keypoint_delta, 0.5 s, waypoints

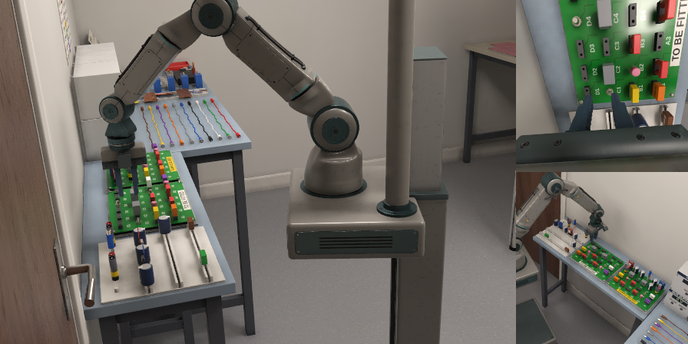R -374 619 1504, -1 100 0, 97 1 24, 27. Base. Camera 725, -2 36 93, 100 6 0

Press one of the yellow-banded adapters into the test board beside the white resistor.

R473498397500500501500499502 B500500500
